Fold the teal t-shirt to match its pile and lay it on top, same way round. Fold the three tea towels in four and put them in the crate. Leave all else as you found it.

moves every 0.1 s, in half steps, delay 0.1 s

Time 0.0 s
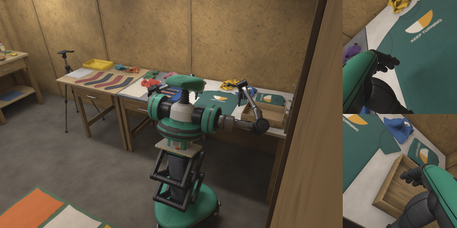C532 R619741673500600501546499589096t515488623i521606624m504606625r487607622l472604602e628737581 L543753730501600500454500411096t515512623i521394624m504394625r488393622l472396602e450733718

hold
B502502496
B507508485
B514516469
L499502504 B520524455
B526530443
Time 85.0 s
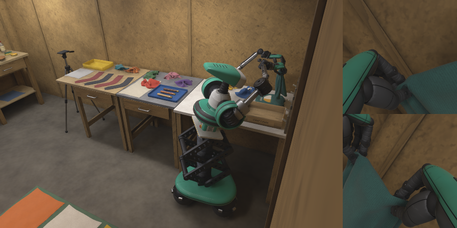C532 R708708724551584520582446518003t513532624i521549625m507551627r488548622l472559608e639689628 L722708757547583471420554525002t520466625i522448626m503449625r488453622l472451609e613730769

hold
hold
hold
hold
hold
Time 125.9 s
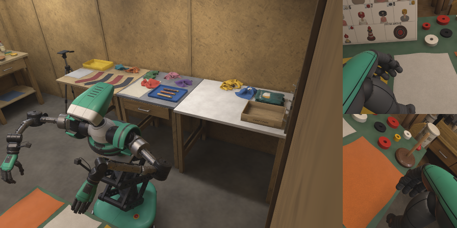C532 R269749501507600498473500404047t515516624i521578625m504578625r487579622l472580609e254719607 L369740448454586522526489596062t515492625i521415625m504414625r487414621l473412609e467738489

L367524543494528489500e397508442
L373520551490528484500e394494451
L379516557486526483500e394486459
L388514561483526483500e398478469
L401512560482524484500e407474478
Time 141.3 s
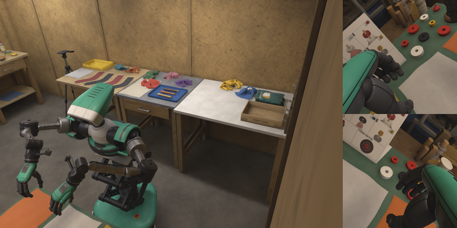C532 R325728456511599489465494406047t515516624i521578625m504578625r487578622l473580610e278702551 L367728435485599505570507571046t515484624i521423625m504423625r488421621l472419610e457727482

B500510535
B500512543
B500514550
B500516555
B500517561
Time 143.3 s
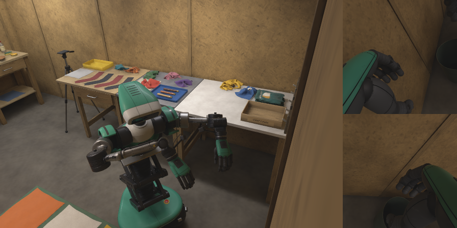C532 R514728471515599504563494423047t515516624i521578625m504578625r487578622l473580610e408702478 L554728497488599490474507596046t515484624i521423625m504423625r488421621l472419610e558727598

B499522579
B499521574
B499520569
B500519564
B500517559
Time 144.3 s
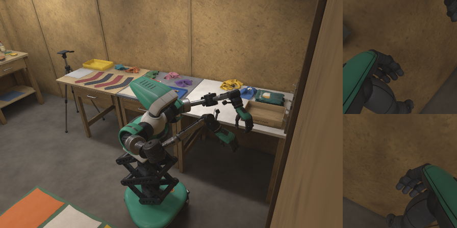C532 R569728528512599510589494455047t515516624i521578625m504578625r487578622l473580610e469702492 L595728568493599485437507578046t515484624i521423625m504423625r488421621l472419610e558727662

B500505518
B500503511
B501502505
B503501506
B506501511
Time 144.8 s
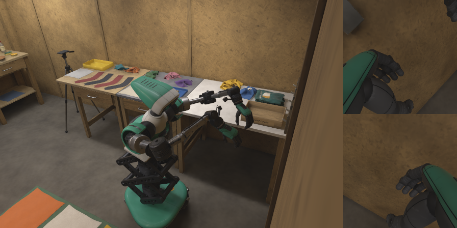C532 R573728535511599510591494459047t515516624i521578625m504578625r487578622l473580610e475702494 L597728576494599485434507575046t515484624i521423625m504423625r488421621l472419610e557727668

B510501519
B514502526
B517503534
B521504540
B524504547
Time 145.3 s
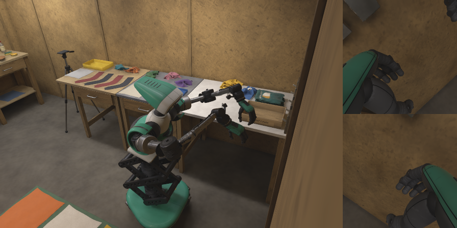C532 R586728546510599512595494468047t515516624i521578625m504578625r487578622l473580610e493702496 L606728589495599485427507568046t515484624i521423625m504423625r488421621l472419610e557727677

B527505553
B530505558
B533506562
B535507567
B536508571
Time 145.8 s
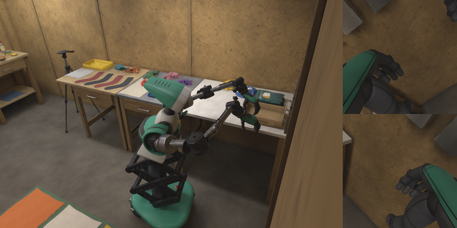C532 R611728572508599513599494488047t515516624i521578625m504578625r487578622l473580610e530702504 L622728619498599484414507551046t515484624i521423625m504423625r488421621l472419610e555727695

B538508574
B539508576
B540508577
B540508578
B540508578
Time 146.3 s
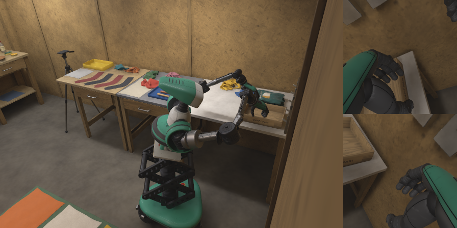C532 R633728614504599515599494515047t515516624i521578625m504578625r487578622l473580610e573702526 L631728661503599484404507527046t515484624i521423625m504423625r488421621l472419610e547727716

B539508577
B538508575
B537508573
B536508570
B535507567
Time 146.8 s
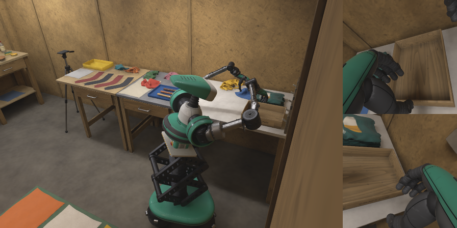C532 R644728659500599515591494540047t515516624i521578625m504578625r487578622l473580610e608702559 L629728704507599485400507501046t515484624i521423625m504423625r488421621l472419610e533727735

B532506562
B529505557
B526505552
B524504546
B521504539
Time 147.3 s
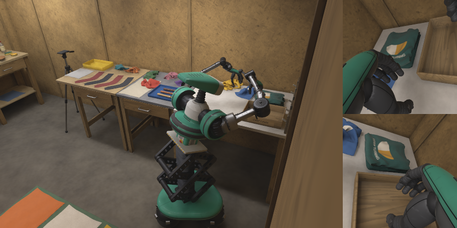C532 R643728693497599515582494557047t515516624i521578625m504578625r487578622l473580610e629702588 L621728735509599487402507481046t515484624i521423625m504423625r488421621l472419610e520727746

B517503532
B513502526
B509501519
B506501511
hold
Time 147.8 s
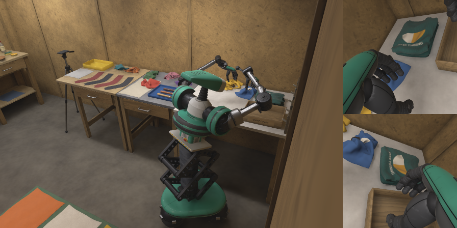C532 R641728708496599515577494564047t515516624i521578625m504578625r487578622l473580610e635702602 L615728747510599488404507473046t515484624i521423625m504423625r488421621l472419610e514727750

B505501501
B511501502
B518502503
B523503504
B528504505
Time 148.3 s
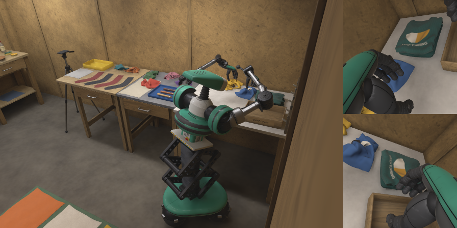C532 R645728713495599515576494565047t515516624i521578625m504578625r487578622l473580610e641702607 L619728752511599488404507472046t515484624i521423625m504423625r488421621l472419610e518727755

B532504506
B535505507
B536505507
B535505507
B534504507
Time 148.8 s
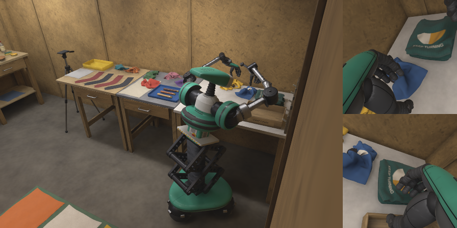C532 R656728728495599514574494567047t515516624i521578625m504578625r487578622l473580610e654702622 L629728767511599488405507470046t515484624i521423625m504423625r488421621l472419610e528727766

B531504506
B527503505
B521503504
B515502504
B508501502
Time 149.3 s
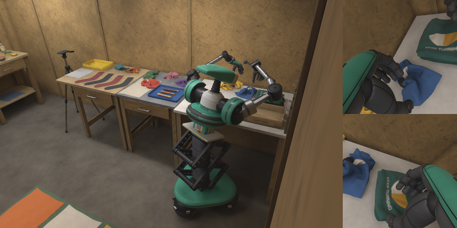C532 R664729739495599514573494568047t515516624i521578625m504578625r487578622l473580610e663702632 L636729777511599488405507468046t515484624i521423625m504423625r488421621l472419610e534727775

hold
hold
hold
hold
hold
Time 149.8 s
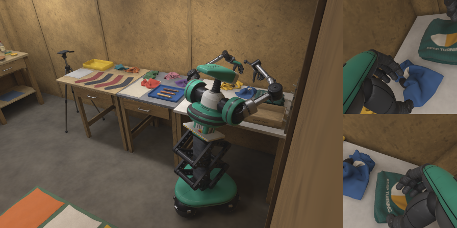C532 R664728739495599514573494568047t515516624i521578625m504578625r487578622l473580610e664702633 L636728777511599488406507468046t515484624i521423625m504423625r488421621l472419610e535727775

R499506516499496499500t500502500i500499500r500497500l500497500 L504506510500504500500t500498500r500503500l500504500
R496514533497490497500t500509499i500496500m500498500 L511514520501508501500t500492499i500503500m500502500
R494528554494484497500t500502500i500498500r500498500l500499500 L518528535503514503500t500498500i500502500r500502500l500500499
R495538568493482496500t500506500i500496500m500498500r500499500l500499500 L523538542503516503500t500494500i500503500r500501500l500501500
R496544572493480496500t501513498i500492499m500495500 L524546547503518503500t501488498i500507499m500504499r500501500
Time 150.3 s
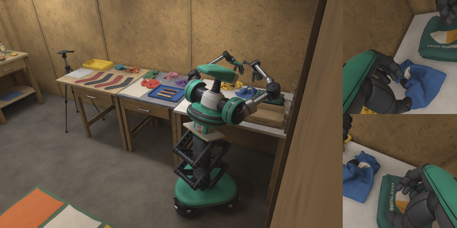C532 R663733749495599510566496575040t515520624i521575625m504576625r487576622l472578610e661705642 L639733784508599489403506476040t515480624i521425625m504425625r488424621l472421609e538728775

R495544568494482494500t500499500i500499500m500499500 L521546544503518503500t500501500i500501500m500501500
R495546562494482494500i500502500 L520546540504516501500
R496548558494484494500 L518546535504514501500
R496550552496486496500e472518548 L517550534501512501500
R497552545499486496500 L516550530501512501500
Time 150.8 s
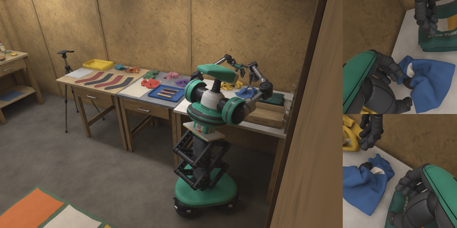C532 R662746764498600503554498584040t515520624i521574625m504575625r487575622l472577610e654711657 L644746794505599490401504490039t515480624i521426625m504426625r488425621l472423610e544732774

R497552540499488496500 L514552525501510501500i500499500
R499554533497490497500 L511552520503508500500
R499554527497494497500 L507554516503506500500
R499556518499496499500 L504556513
R499558510 L504556507501502501500e496514499
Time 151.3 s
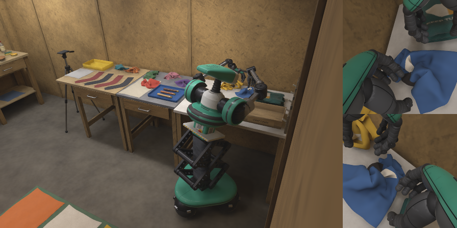C532 R662759772500600500547500588040t515520624i521575625m504575625r487575622l472577610e649718665 L646760799503600491400503497040t515481624i521425625m504426625r488425621l472423610e547737773

R501558504501498499500 L503556503
R501562501 L500558500
R501564499 L499562499
R501568499e504526499 L499564499
R501566499e501524499 L500564500
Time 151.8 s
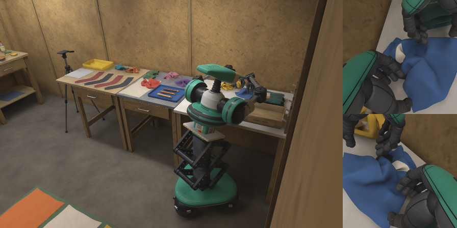C532 R662776773500600501546499589040t515520624i521575625m504575625r487575622l472577610e650725665 L647775799502600491400502497040t515481624i521425625m504426625r488425621l472423610e546742773

R503556497 L500554500
R503542497 L499540499
R503522497 L499522499
hold
hold
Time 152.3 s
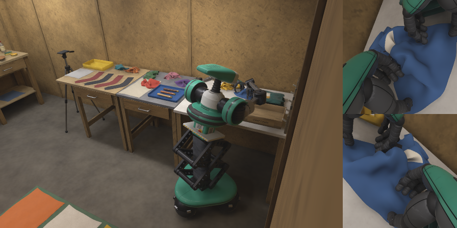C532 R663785772500600501546499589040t515520624i521575625m504575625r487575622l472577610e651729665 L647784799503600491400502497040t515481624i521425625m504426625r488425621l472423610e545745772

hold
R500500500
R500502500 L500502500
R500504500 L500504500
R500506500 L500506500i501500501
R500508500 L500506500
L500506500
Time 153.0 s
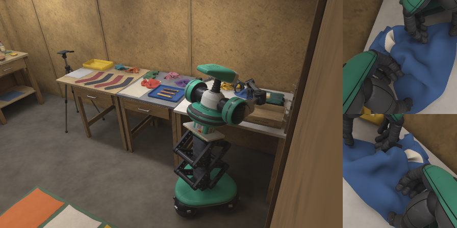C532 R663785772501600501546499589040t515520624i521574625m504575625r487575622l472577610e650730665 L647785800503600491400503497040t515481624i521425626m504426625r488425621l472423610e545746772

L500506500i500501500
R500508500
Rt500499501m500500501 L500508500
Lm500499500
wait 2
Rt500498500
Rt500503500i500498500m500497500r500497500l500498500 Lt500498500i500504499m500501500r500503500l500501500
Rt500505500i500495500m500494500r500495500l500496500 L499508499500500500500t500496500i500506499m500504500r500505500l500504500
Rr500495500 Li500506500
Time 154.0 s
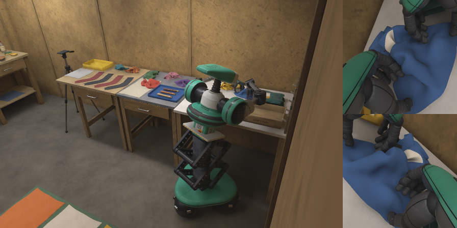C532 R663785772501600501546499589038t515520625i521574625m504573625r487574622l472576610e650730665 L647785799504600491400503497038t515480624i521427625m504427625r488426621l472424610e545746772

Rt500506500i500495500m500495500r500495500l500496500 L499508501499500499500t500496500m500504500r500505500
Rt500506500i500495500m500495500r500495500l500496500 Lt500496500i500504500m500504500r500505500l500504500
Rt500506500m500495500r500495500l500496500 L499510501i500506500m500504501r500505500l500504500
Rt500506500i500495500m500495500r500495500l500495500 L500510500500500500500t500496500r500505500l500505500
Rt500506500i500495500m500495500r500495500l500495500 Lt500496500i500505500m500504501r500505500l500505500
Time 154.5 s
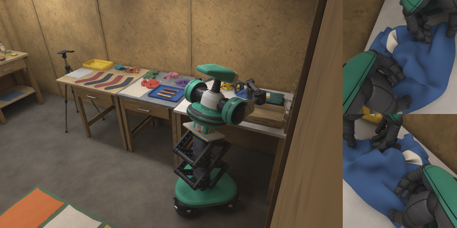C532 R662785772500600501546499589024t515527625i521566625m504565625r488566622l472570610e650730665 L647785799505599491400505497027t515476624i521434626m504433625r488434621l472430610e544746772

Rt500506500i500495500m500495500r500495500l500494500 Lt500496500i500506500m500505500r500505500l500506500
Rt500506499i500495500m500495500r500495500l500494500 Lt500496500i500506500m500505500r500505500l500506500
Rt500507499i500495500m500495500r500495500l500494500 Lt500496500i500506500m500505500r500505500l500506500
Ri500495500m500495500r500495500l500494500 Lt500495500i500507499m500504500r500505500l500506500
R500510500t501505500i500495500m500495500r500495500l500494500 Lt500495500i499507499m500504500r500505500l501507500
